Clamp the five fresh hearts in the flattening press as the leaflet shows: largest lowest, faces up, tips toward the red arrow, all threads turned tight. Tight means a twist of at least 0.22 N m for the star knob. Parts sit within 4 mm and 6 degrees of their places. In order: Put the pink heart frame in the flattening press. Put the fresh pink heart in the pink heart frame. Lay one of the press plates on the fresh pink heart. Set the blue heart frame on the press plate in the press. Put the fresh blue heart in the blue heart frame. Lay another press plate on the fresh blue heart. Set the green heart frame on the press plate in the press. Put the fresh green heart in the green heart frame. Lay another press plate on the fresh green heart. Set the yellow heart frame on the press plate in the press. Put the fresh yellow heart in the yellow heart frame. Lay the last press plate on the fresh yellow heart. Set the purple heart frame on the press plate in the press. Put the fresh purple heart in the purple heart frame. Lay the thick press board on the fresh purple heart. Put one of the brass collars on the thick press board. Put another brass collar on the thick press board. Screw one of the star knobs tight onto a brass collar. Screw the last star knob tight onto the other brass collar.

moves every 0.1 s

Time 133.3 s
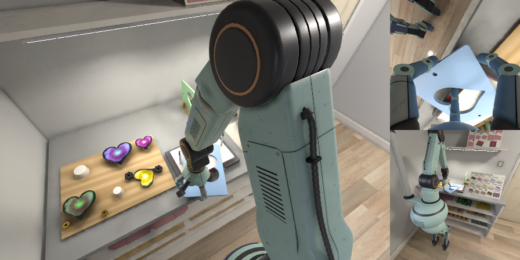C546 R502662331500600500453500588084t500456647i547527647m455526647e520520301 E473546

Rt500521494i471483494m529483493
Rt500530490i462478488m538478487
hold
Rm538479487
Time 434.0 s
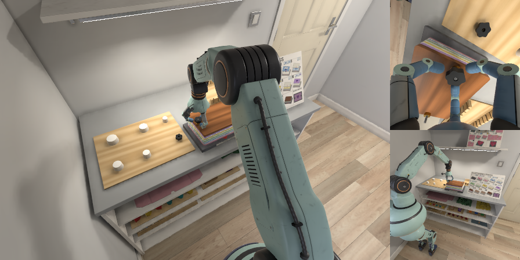C546 R505647406501600501445499584043t500471632i526515632m474515632e524544331 E473546

R500500500500448499500
R500500500500449500500
R500500500500449500500
R500500500500449499500
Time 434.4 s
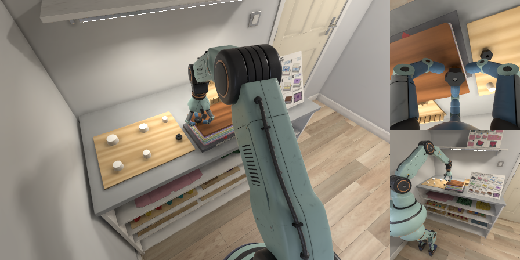C546 R505647406500600501402500520043t500471632i526515632m474515632e524544330 E473546

R500499500500448499500
R500500500500448499500
R500500500500449499500
R500500500500449499500
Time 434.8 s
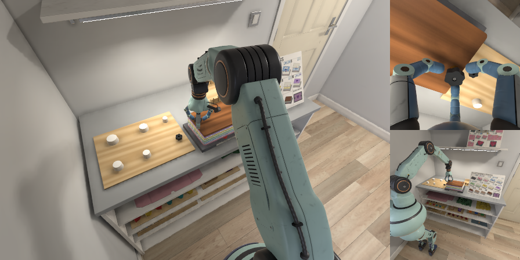C546 R505647406500600501417500445043t500471632i526515632m474515632e524544331 E473546

R500500500500449499500
R500500500500448499500
R500500500500448500500
R500500500500452500500
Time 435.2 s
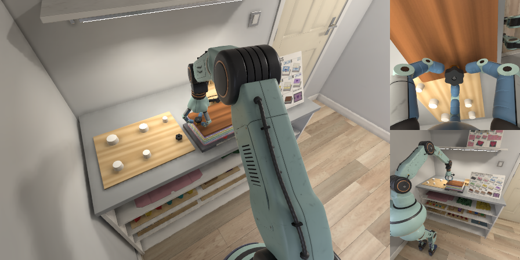C546 R505647406500600500481500402043t500471632i526515632m474515632e524544331 E473546

R500500500501471500500
R500500500501490500500
hold
hold
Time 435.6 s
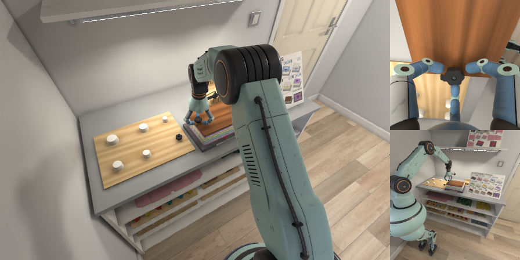C546 R505647406500600501507501400043t500471632i526515632m474515632e524544330 E473546

Rt500506500i496498500m504498500
hold
Ri496498500
Rt500503500i496498500m503498500
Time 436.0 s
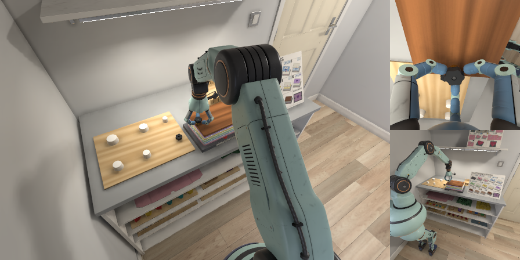C546 R505647406500600501507501400034t500476633i522513632m478513632e524544330 E473546

Rt500498500i496498500m503498500
Ri496498500m503498501
Ri496498500m503498501
Ri496498500m504498500
Rt500501500i499500500m501499500
Rt500504499i497498498m503498498
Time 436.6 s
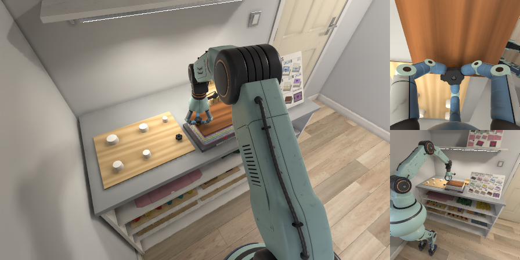C546 R505647406500600501507501400030t500474633i518511633m481511633e524544331 E473546

Rt500506497i493496495m507496495
Rt500508496i489494493m511494493
hold
hold
R500500500500504500500
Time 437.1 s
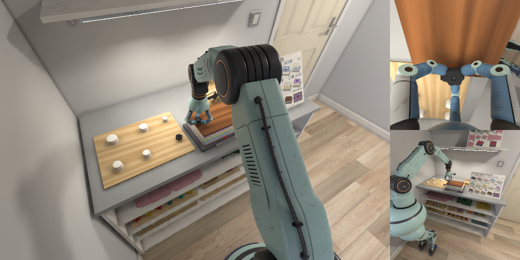C546 R505647406500600501507501400026t500477631i517510632m482511632e524544330 E473546

R500500500500522500500
R500499500499541501500
R500500500499550501500
R500500500500552501500
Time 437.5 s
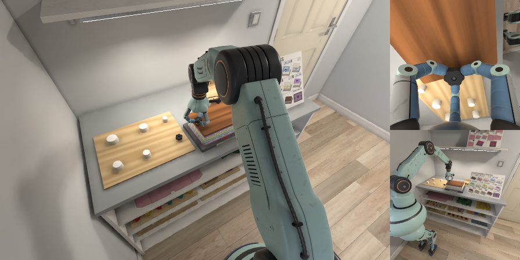C546 R505647406500600501466500406026t500477631i517510632m482511632e524544331 E473546

R500500500500552501500
R501500500499551501500
R501500500499552501500
R501500500500552501500
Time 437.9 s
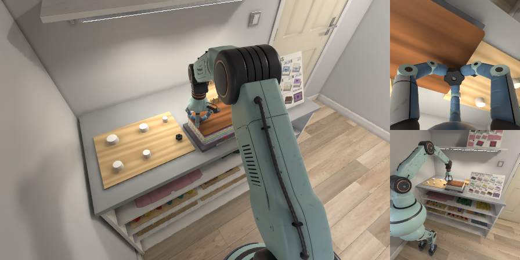C546 R504647406500600501405500468026t500478631i517510632m482511632e524544331 E473546

R501500500500552501500
R501500500499552501500
R501500499499551501500
R501500499500552501500
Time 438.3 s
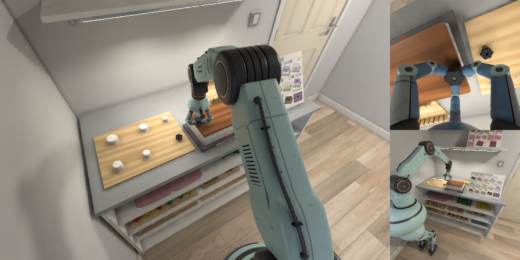C546 R504647406500600501410499544026t500478631i517510632m482511632e524544331 E473546

R501500499500551501500
R501500499499552501500
R501500499499552501500
R501500498500552501500
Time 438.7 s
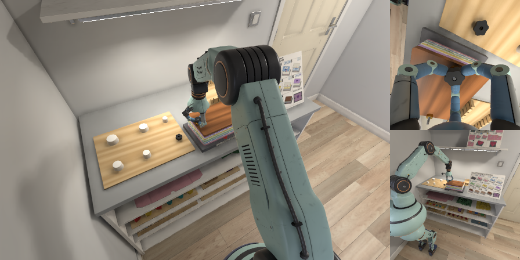C546 R504647406500600501468499595026t500478631i517510632m482511632e524544331 E473546

R501500498500552501500
R501500498500551501500
R501500498500551501500
R500500498500551501500i489495493m509493494
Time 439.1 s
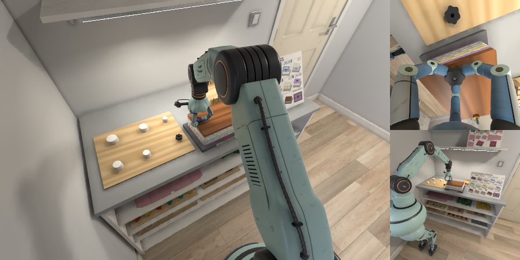C546 R504647406500600501545499590026t500478631i518510632m483511632e524544330 E473546

R500500498500552501500
R500500498500551501500
R500500498500551501500
R500500498500551501500
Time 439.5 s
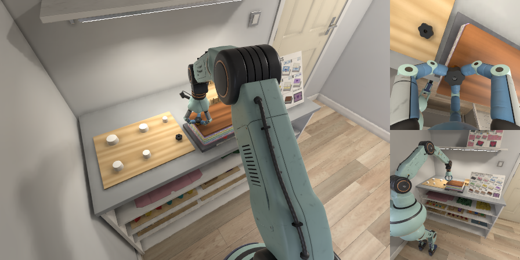C546 R505647406500600501595499531026t500478631i518510632m483511632e524544330 E473546

R500500498500551501500
R499500498499552501500
R499500499499552501500
R499500499500551501500
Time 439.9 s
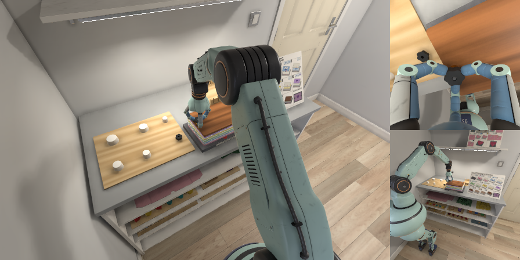C546 R505647406500600501589500455026t500478631i518510632m483511632e524544331 E473546

R499500499500551501500
R499500499500548501500
R499500499500530500500
hold
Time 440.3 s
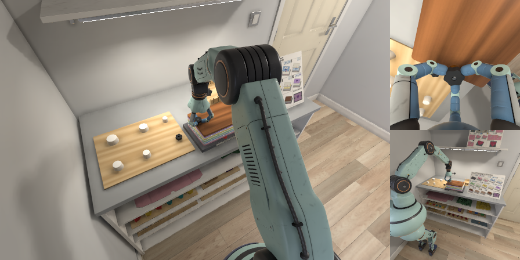C546 R505647406500600501544501410026t500477631i518510632m483510632e524544331 E473546

R499500500500502500500
R499500500500500500500
Rt500504498i491497495m507496496
Rt500501500i497499499m503498499
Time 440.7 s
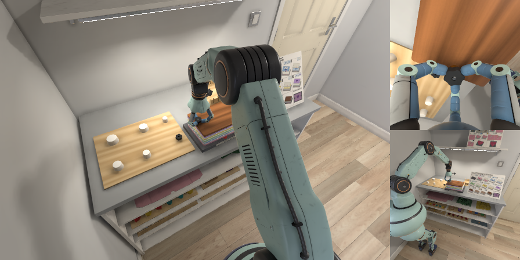C546 R504647406500600501543501410026t500477631i518510632m482511632e524544331 E473546

Rt500499500i501500500m499500500
Rt500497500i503501500m497501500
R500500500t500495501i504502500m496502500
Rt500492501i507504500m493504500
Rt500496500i506504500
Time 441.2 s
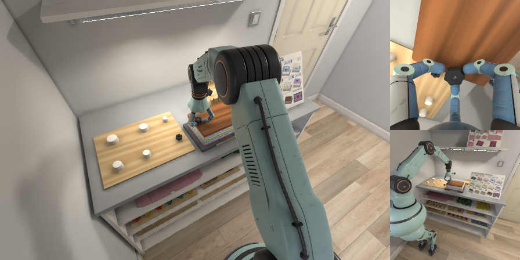C546 R505647406500600501543501410039t500470633i523513632m477513632e524544331 E473546

Rt500499500i504503500m496502500
R500500500500496500500t500501500i501501500
R500500500500478500500
R500500500500459499500
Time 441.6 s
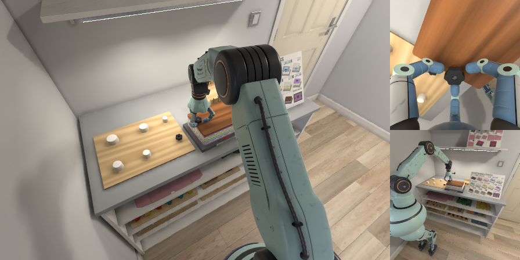C546 R504647406500600501555501417043t500471632i526515632m475515632e524544331 E473546

R500500500500450499500
R500500500500449499500
R500500500500449499500
R500500500500448499500
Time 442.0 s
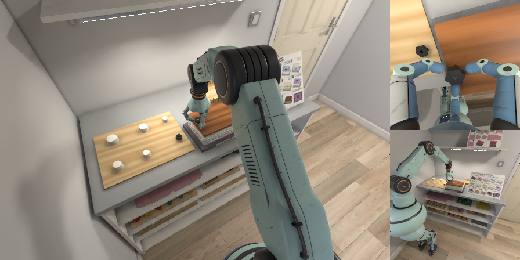C546 R504647406500600501599500489043t500471632i526515632m475515632e524544331 E473546

R500500500500449499500
R500500500500449500500
R500500500500448500500
R500500500500449499500
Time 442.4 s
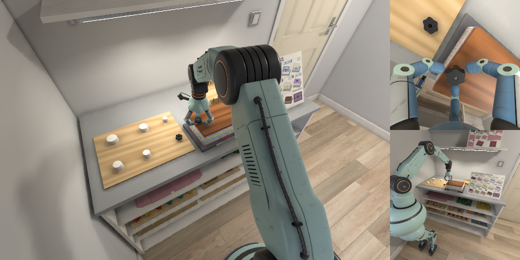C546 R504647406500600501578499563043t500471632i526515632m475515632e524544331 E473546

R500500500500449499500
R500500500500448499500
R500500500500449499500
R500500500500449499500
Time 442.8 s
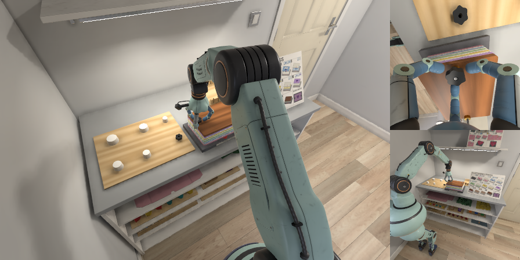C546 R504647406500600501520499598043t500471632i526515632m475515632e524544331 E473546

R500500500500449500500
R500500500500449500500
R500500500500448499500
R500500500500448499500
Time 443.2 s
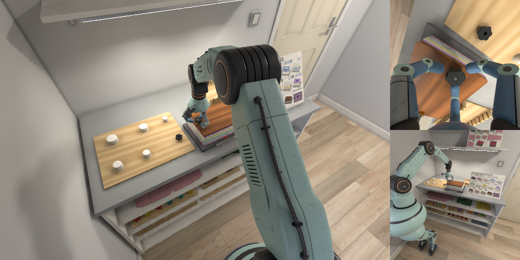C546 R504647406500600501437499577043t500471632i526515632m475515632e524544331 E473546

R500500500500448499500
R500500500501449499500
R500500500501449499500
R500500500500449499500
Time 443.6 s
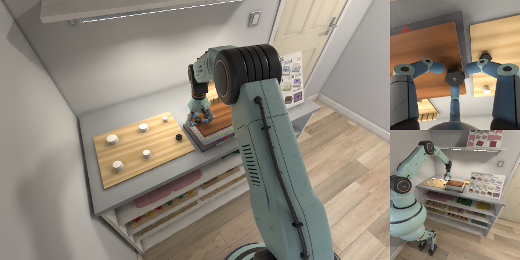C546 R504647406500600501401500510043t500471632i526515632m475515632e524544330 E473546

R500500500500449499500
R500500500500449499500
R500500500500449499500
R500501500500449499500
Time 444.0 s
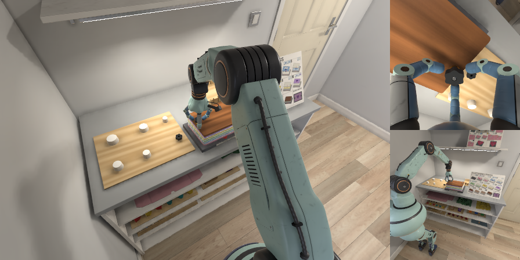C546 R504647406500600501422500437043t500471632i526515632m475515632e524544331 E473546

R500500500500449499500
R500500500500448499500
R500500500500448499500
R500500500500452499500
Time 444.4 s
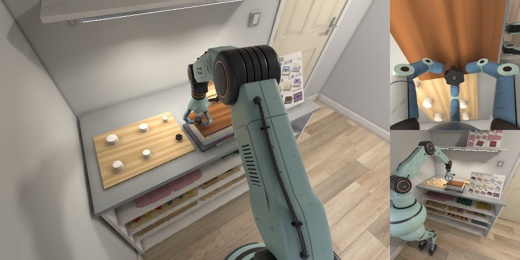C546 R504647406500600501480501402043t500471632i526515632m475515632e524544331 E473546

R500500500500470500500
hold
hold
hold
Rt500506500i496498500m504498500
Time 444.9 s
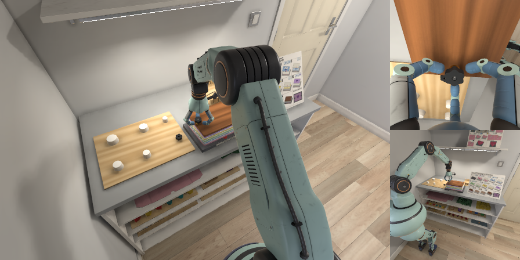C546 R504647406500600500507500400043t500471632i526515632m475515632e524544331 E473546

hold
Ri496498500
Rt500498500i496498500m504498500
R500500499i496498500m504498500
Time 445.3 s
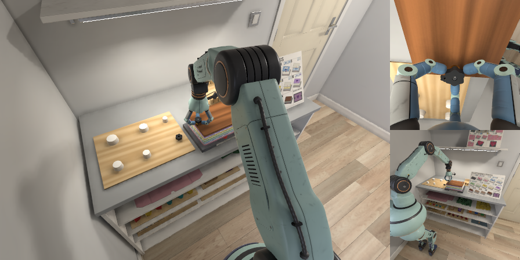C546 R504647406500600500507500400034t500474633i521512633m479512632e524544331 E473546

Ri498499500m500500501
Rt500507497i492496495m507496495
Rt500514493i484491489m515491489
Rt500514493i483491488m517490488
